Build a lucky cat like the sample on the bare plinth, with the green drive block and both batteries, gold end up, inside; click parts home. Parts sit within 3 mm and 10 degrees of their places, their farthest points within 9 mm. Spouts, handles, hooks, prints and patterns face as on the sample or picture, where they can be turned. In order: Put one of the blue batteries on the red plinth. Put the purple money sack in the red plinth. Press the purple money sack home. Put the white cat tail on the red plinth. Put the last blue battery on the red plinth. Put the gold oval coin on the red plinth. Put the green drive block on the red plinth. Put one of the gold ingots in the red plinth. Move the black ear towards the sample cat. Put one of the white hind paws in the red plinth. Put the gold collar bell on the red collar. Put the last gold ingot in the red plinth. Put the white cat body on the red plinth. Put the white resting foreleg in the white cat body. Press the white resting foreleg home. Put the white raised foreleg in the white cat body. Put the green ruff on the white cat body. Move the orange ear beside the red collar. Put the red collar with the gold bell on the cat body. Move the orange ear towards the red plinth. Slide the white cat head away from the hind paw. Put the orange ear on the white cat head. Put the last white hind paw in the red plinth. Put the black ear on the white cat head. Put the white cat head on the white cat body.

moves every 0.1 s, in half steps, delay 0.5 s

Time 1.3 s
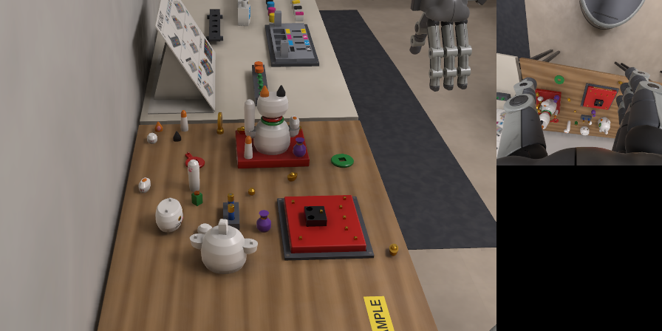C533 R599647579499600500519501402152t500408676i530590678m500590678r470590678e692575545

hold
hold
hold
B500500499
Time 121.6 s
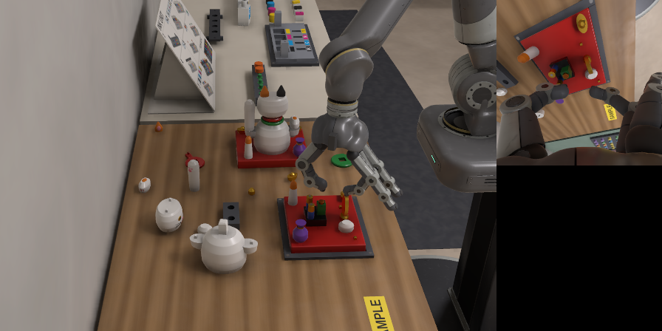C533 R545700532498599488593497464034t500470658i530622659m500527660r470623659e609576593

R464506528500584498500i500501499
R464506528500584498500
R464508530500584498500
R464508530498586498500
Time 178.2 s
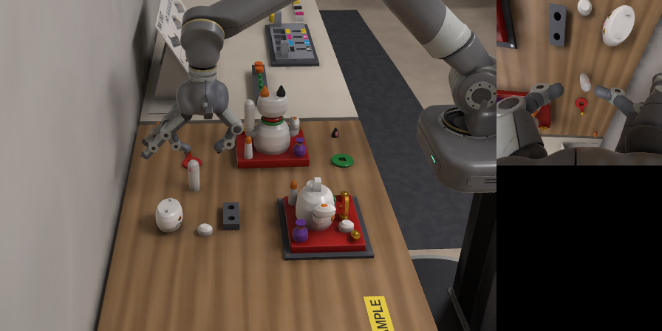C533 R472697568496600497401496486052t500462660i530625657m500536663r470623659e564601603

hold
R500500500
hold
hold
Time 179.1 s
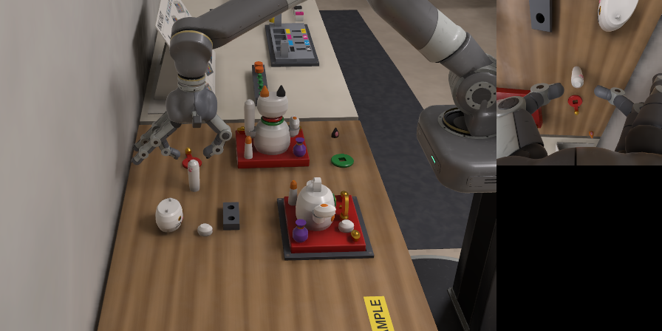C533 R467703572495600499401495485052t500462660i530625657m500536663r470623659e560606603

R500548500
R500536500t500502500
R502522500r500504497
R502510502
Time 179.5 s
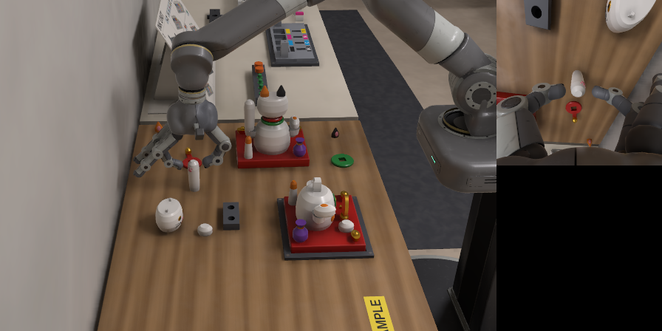C533 R467712572496600499402496480043t500465658i530625657m500532661r470622659e558608603

R500502502r500502498
hold
hold
Rt500504500m500496500
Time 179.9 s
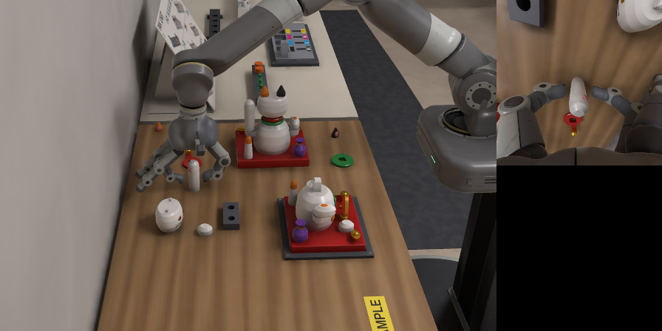C533 R467721572496600499402496480040t500467658i530625657m500530660r470622659e555612604

Rt500512500m500488500
Rt500512500m500488500
Rt500510500m500489500
Rt500500499m500499500
Rt500500497i500497503m500491495r500497503
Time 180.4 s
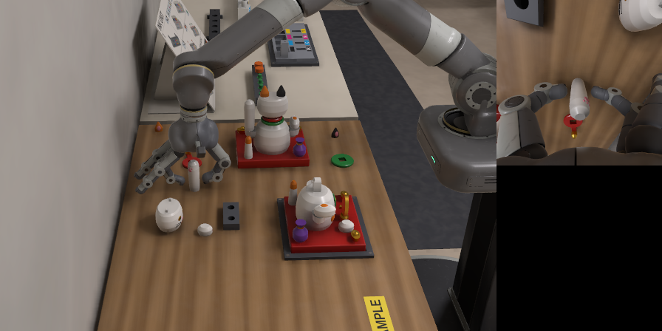C533 R467722572496600499402495480040t500468658i530625657m500530660r470625657e555612604

Rt500506494i500493506m500481489r500493506
Rt500512491i500493506m500475484r500493506
R500496500i500492506m500479487r500492506
R500480500t500516493i500492506m500477488r500492506
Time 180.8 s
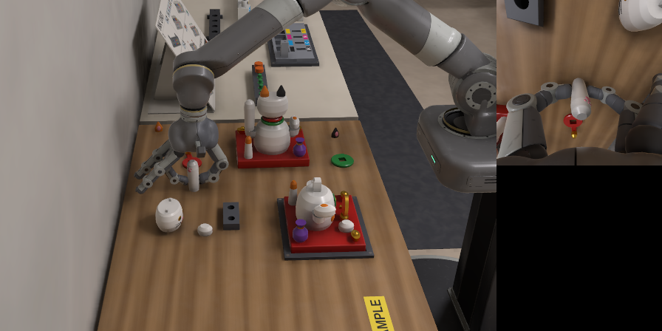C533 R467722572495600499402495480021t500477659i530625657m500521661r470625657e555612604

R504460499500496500500i500492506r500492506
R516436496500482500500i500492505r500492505
R529418490500464500500i500492505m500476486r500492505
R552416482500440500500i500492505r500492505
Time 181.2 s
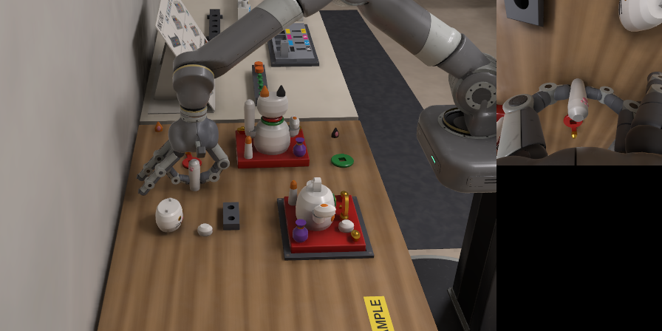C533 R467722572496600499402495480018t500476656i530619662m500517658r470619662e555612604

R573426477500422500500i500492505r500492505e556446526
R589442473500414498500i500492505r500493504
R599456469500412498500
R602464465500410498500
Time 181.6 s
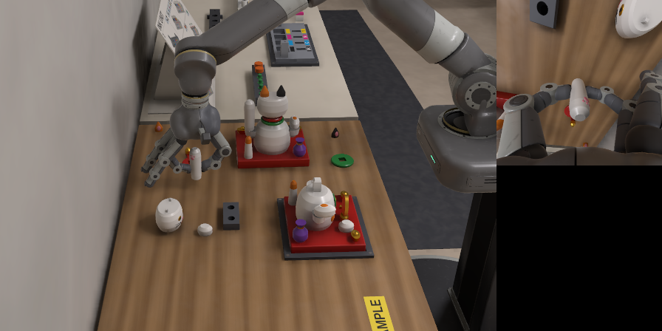C533 R469711571495600499405495470018t500477657i530609669m500518659r470609669e558608604

R604466466502412498500
R604466466502412498500r500498501
R604468464500412498500
R604474464500412498500e563470503
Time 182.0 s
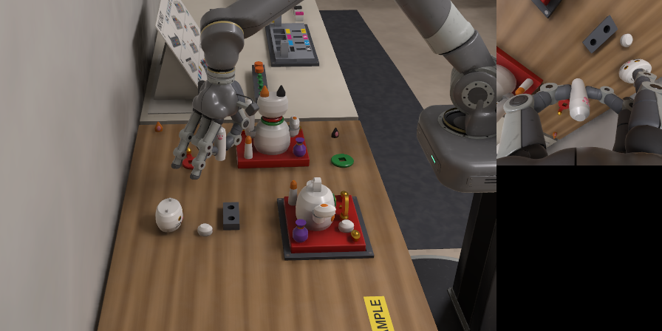C533 R483697567496600496432494427018t500477657i530601674m500518659r470601674e571596608

R602482467502412498500
R591504470502422498500
R577528472499438496500
R550548482499458496500
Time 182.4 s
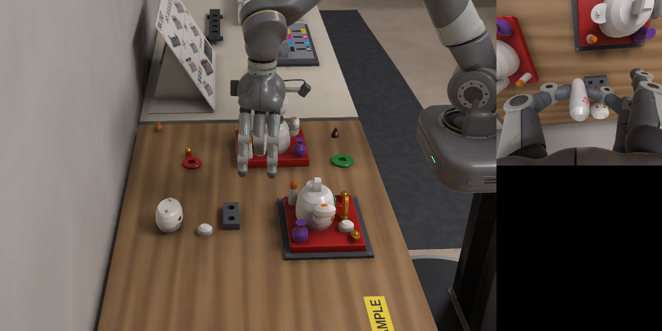C533 R506689559498600495493495400018t500477657i530598676m500518659r470599675e587585610

R525556492500476498500
R512544496
R504524499498498500500
R500510500
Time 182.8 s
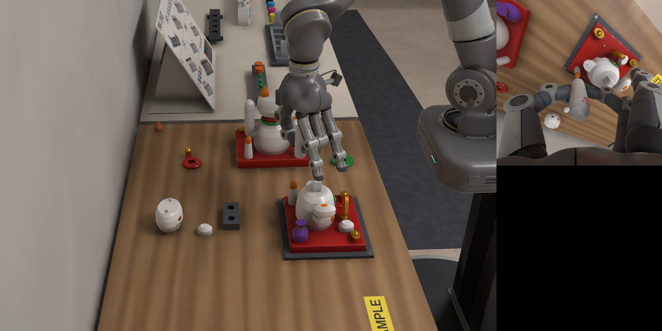C533 R530687551501600497560497420018t500477657i530598676m500518659r470598675e600579609

R500502500500500500500
hold
hold
hold
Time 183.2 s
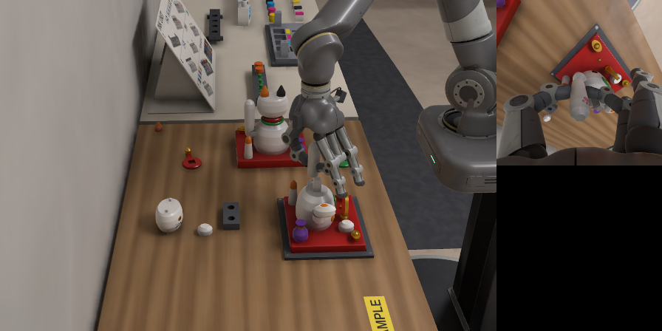C533 R536697549503600497572496430018t500477657i530598676m500518659r470598675e598580610

R500504500
R500510500498500498500
R500512500
R500510500
R502508500
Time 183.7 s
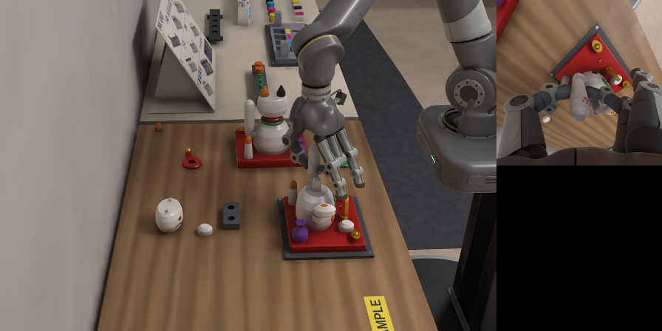C533 R536698549503600497572496431018t500477657i530598676m500518659r470598675e597581610

R500508500
R500506500
R500506500
hold
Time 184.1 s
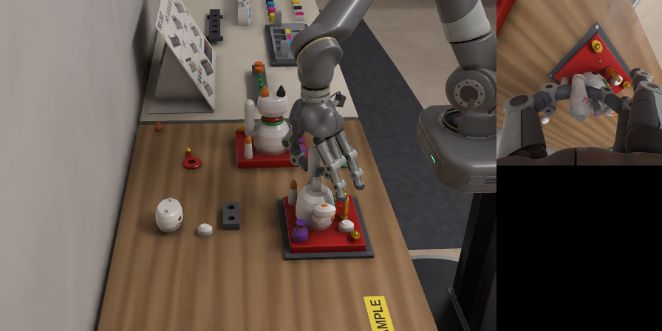C533 R536700549504600496572494431018t500477657i530598676m500518659r470598675e595581611

hold
hold
R500512500t500517491i500501499m500471481r500499500
R502522500t500518490m500470480
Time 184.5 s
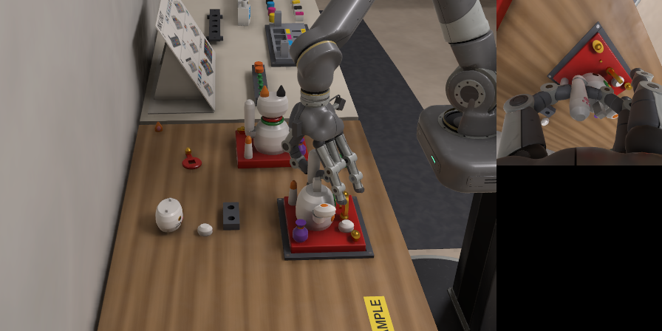C533 R536702549504600496572494431018t500477657i530598676m500518659r470598675e594582611

R502530500t500519491i500500499m500468480r500499500
R502536500t500520491i500498500m500468481r500498501
R502534500i500497501m500468482
hold
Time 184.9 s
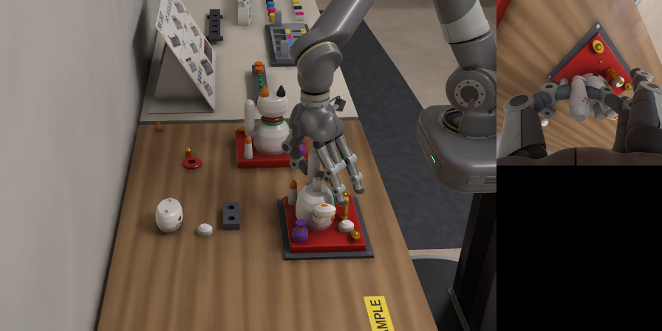C533 R536702549504600496572494431018t500477657i530598676m500518659r470598675e594582611

hold
R502512502t500510497m500482493
R500496502t500500501i500501500m500498500r500501500
R500494502t500498500m500501500
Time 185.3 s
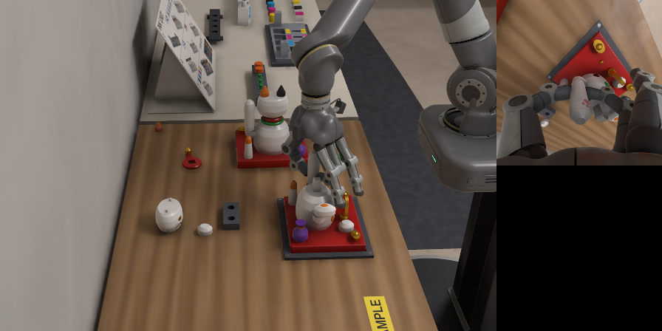C533 R536703549503600496572495431019t500476655i530597675m500518657r470596676e593582611

R500496502500500500500t500497499m500502499
Rt500496499m500502499
R500494500t500492500i500508496m500509500r500508496
R500480500t500488505i500516491m500517503r500518489
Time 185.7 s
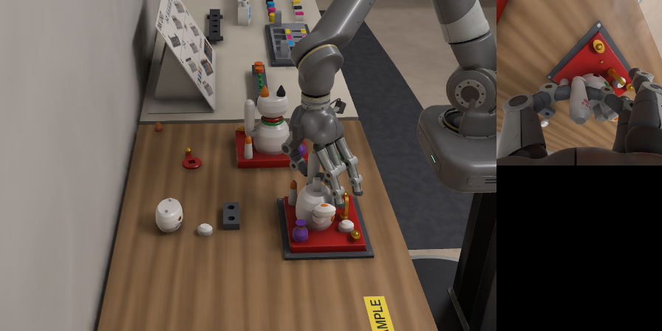C533 R536703549503600496572495430018t500476656i530595676m500518658r470595677e593582611

R500464500t500490504i500517490m500514504r500520488
R500442500i500516490r500518488
R500426502i500513490r500512490
R503434508t500499501i500510492r500508493
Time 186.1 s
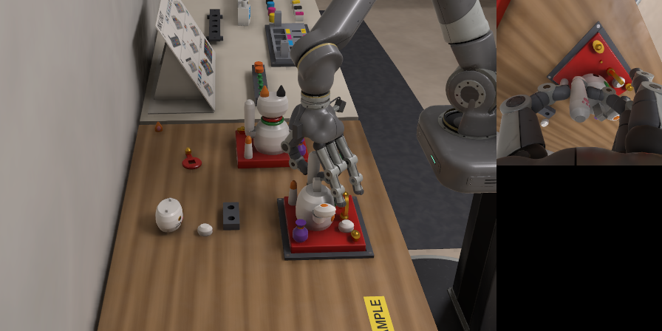C533 R536702549503600496572495430025t500473655i530597676m500521658r470596676e594582611

R509454517502504500500i500505496e543486490
R516486538502514498500t500500501i500505496e548486485
R525514561504526497500e558484469
R534536578505542495500r500505496
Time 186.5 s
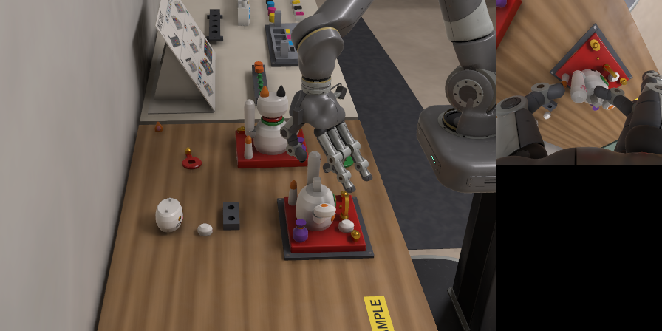C533 R535692549503600496572495430050t500463659i530617664m500536662r470618663e600580609

R540552589505556495500i500502498
R540558593505562493500r500505496
R542558595507562493500r500502498
R541558597507562491500
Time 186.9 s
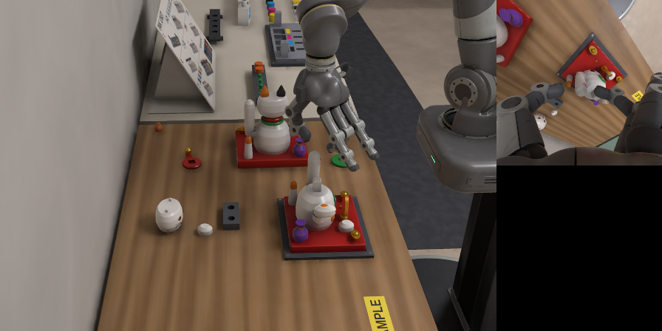C533 R538685555503600496566495425051t500462660i530624658m500536662r470620661e611576606

R540558595505562491500
R538560589503558493500r500502498
R534560580503550493500r500503497
R527554557503534495500
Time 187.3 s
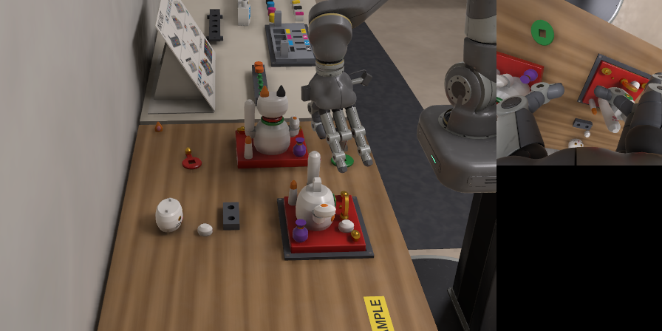C533 R547696575507600498529496404051t500462660i530623659m500536662r470625657e622573596

R515548536502518498500
R507534517
R503520504502500500500
R500508500
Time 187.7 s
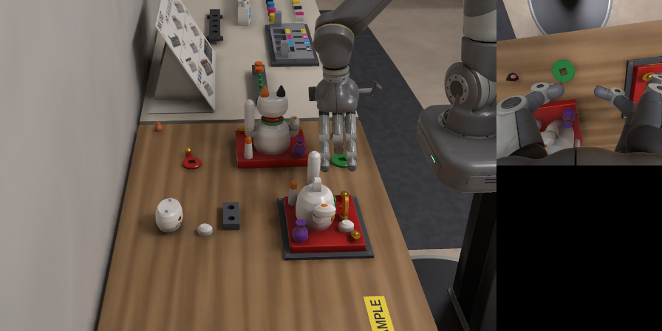C533 R556710595512599496483498402051t500462660i530623659m500536662r470622659e621574601

hold
hold
hold
R500500498
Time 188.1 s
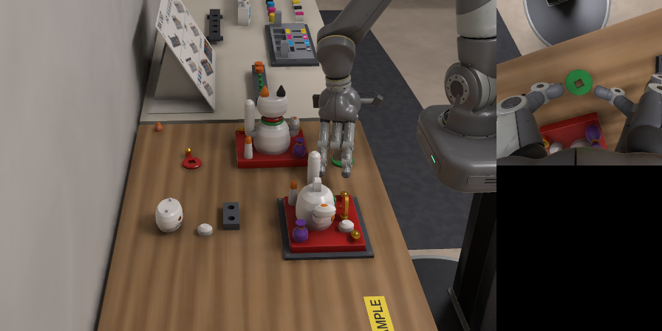C533 R559719602513599495470499405051t500462660i530623659m500536662r470622659e615576613

hold
hold
hold
R500516500
R500532500
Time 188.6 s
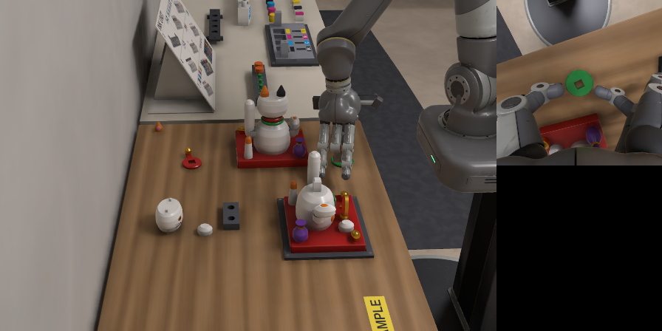C533 R559720602513599496470500405051t500462660i530623659m500536662r470622659e614576614

R500532500e471516537
R500522498
hold
R500504500m500500501
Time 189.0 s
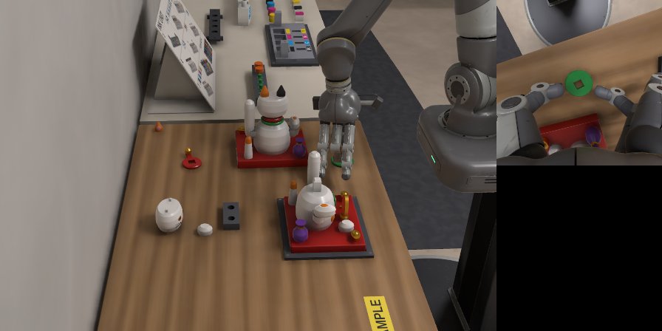C533 R559720602513599496470500405051t500462660i530623659m500536662r470622659e614576614

Rr500502498
Rr500503497
Rt500504499i500502498m500495499
Rt500505499r500503497
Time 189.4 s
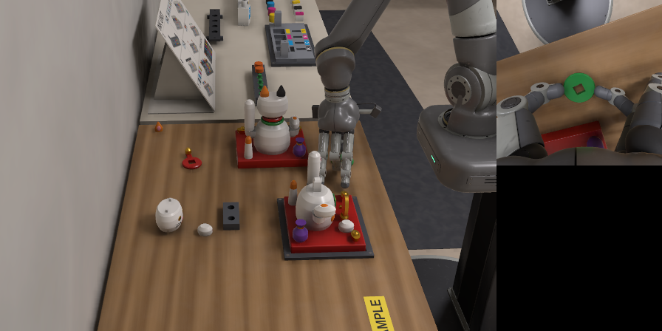C533 R559726602513599496470500405051t500462660i530623659m500536662r470622659e608579621

Rt500501500m500499500
Rt500501500i500501499m500497500r500502498
Rt500502500i500499501m500495499r500499501
Ri500497503r500497502
Rt500503499i500496503r500496503
Ri500496503r500495504
Ri500497502r500492506
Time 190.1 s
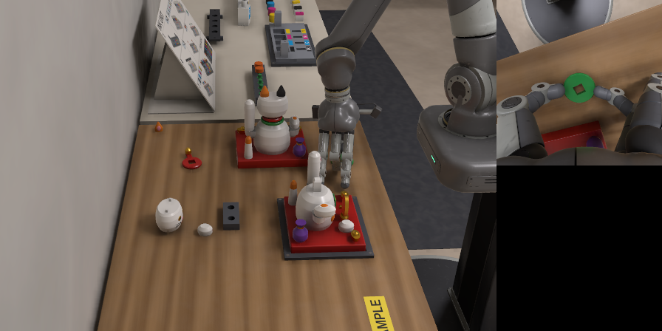C533 R559726602513599496470500404049t500463659i530622660m500535661r470622660e608579620

Ri500495503
Ri500495504
Ri500494504r500492506
hold
Ri500498501m500496499r500492506
R502498502i500499500
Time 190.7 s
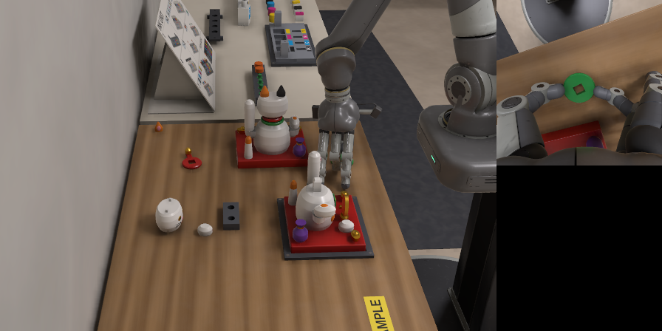C533 R559726602513599495470499404048t500463659i530616664m500535661r470620661e608579621

R502492502
R502486502t500504499m500495498
R500476500t500504498i500498501m500494497r500494504
R498462498502504500500i500496503m500493497r500494504
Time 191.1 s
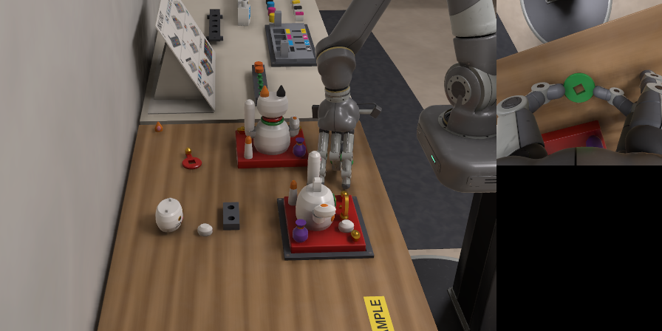C533 R559726602512599495471499404047t500464658i530610668m500534661r470619662e608579621

R495446497500510500500t500505498i500495504m500492497r500493504
R488424488500526498500i500494504m500491497r500493504
R476408475500544498500t500506498i500493504r500493504
R462408459500556500500r500492504
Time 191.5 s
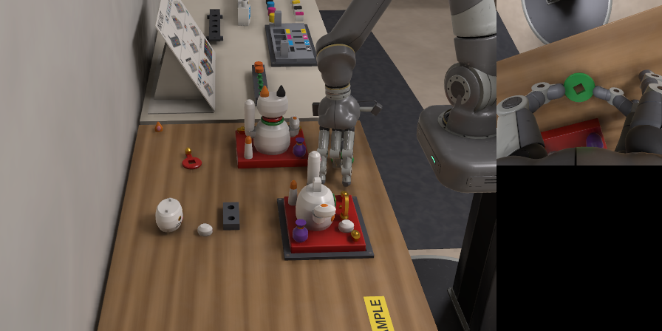C533 R559723602513599495470499404047t500464658i530609668m500534661r470612667e610578619

R450416447498562500500i500495502r500493504
R440434438498562498500i500496502r500494503
R438450434498560498500i500496502r500496502
R441460428498558500500
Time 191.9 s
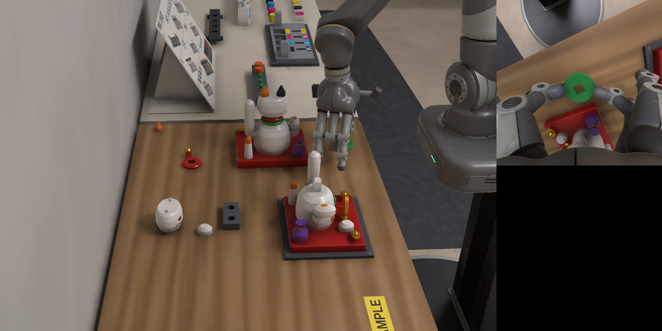C533 R557709600512599494457500410047t500464658i530604672m500534660r470605671e619574605

R450464423498556500500
R459466417498556500500
R472464409498560502500
R487464399500562502500
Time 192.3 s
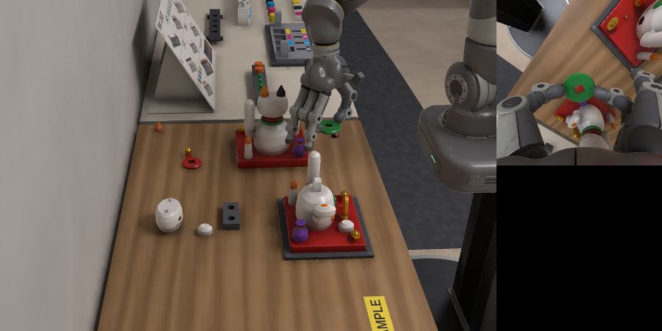C533 R545692588508599490421500438047t500464658i530598675m500534660r470597675e625573593

R499470399500558502500
R505478408498554500500
R509490414498550500500e487502506
R508510420498544500500e463506524
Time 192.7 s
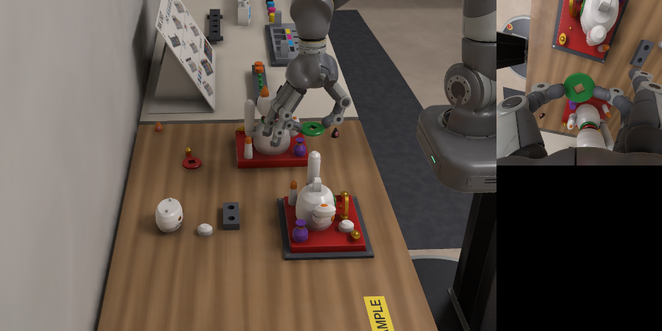C533 R535684570503599487402500478047t500464658i530596676m500534660r470596676e620574600

R506530432498536500500e447510526
R503548455498524500500e446512520
R502552475498512502500e455510513
R501538490498506502500
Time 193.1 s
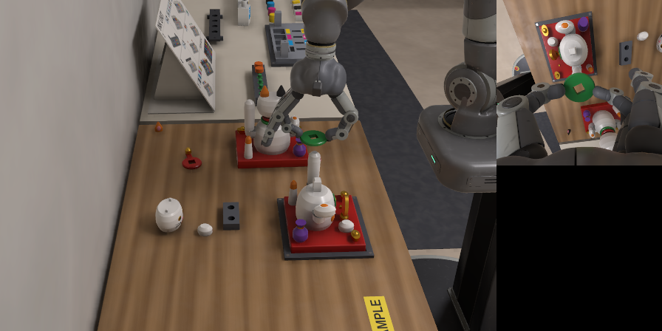C533 R535678549496599488402499522047t500464658i530596676m500534660r470596676e621574597

R502520500
R502508502500500500500
hold
R498500500
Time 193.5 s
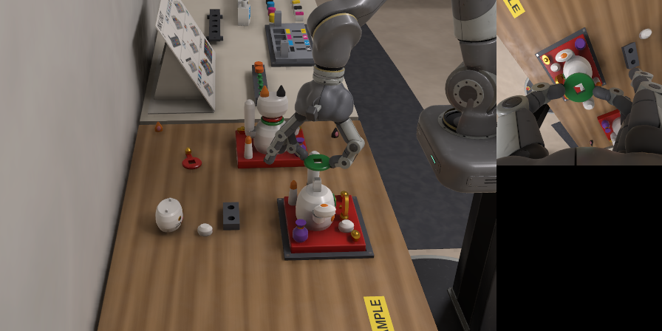C533 R536684536494599489410499543047t500464658i530596676m500534660r470596676e610576602

hold
hold
hold
R498504500500500502500
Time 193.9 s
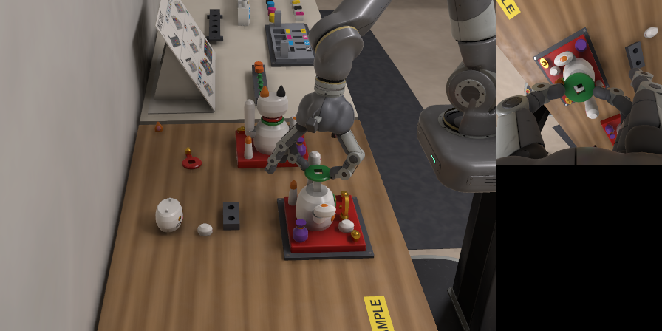C533 R536690535493599489411499545047t500464658i530596676m500534660r470596676e606577603

R498510500
R500512500502500502500
R500510500
R500510500
R500510502
R500510502
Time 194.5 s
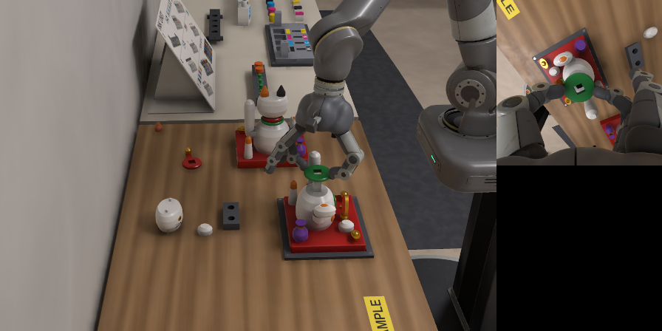C533 R536691535492599489411498545047t500464658i530596676m500534660r470596676e606577603

R500512500
R500512500
R500510500
R500510500
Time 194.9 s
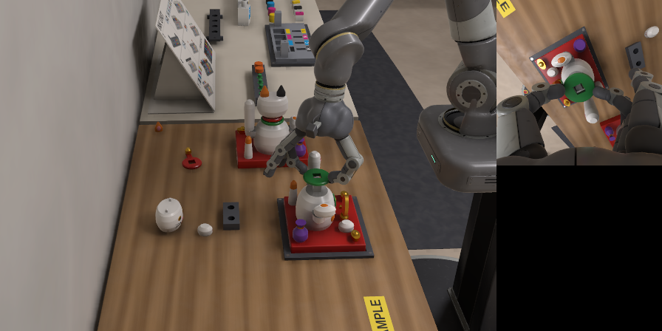C533 R536693535492599490411497545047t500464658i530596676m500534660r470596676e604577603

R498510500
R498510500
R500510500
R500510500
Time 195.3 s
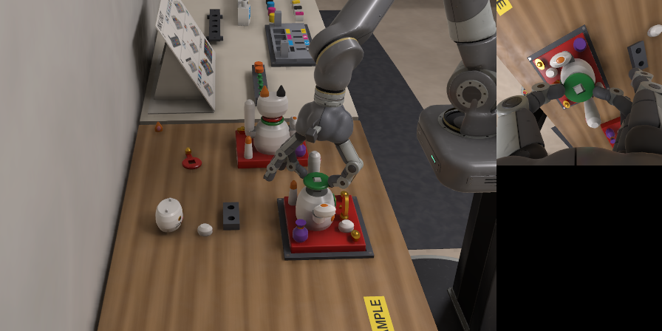C533 R536695535492599490411497545047t500464658i530596676m500534660r470596676e602578603

R500510500
R500508500
hold
R498502500
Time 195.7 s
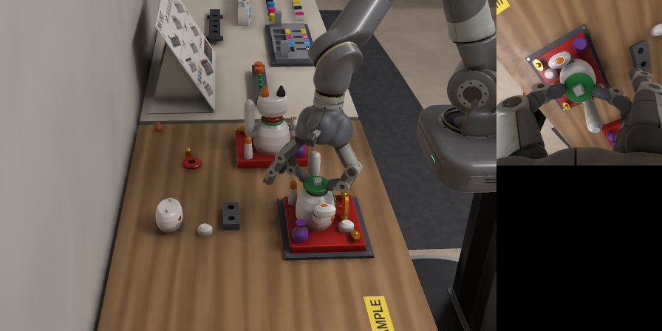C533 R536698535492599490411497545047t500464659i530596676m500533660r470596676e601578603

hold
hold
Rt500503499i500499500m500495499
R500500500t500501500i500499500m500499500
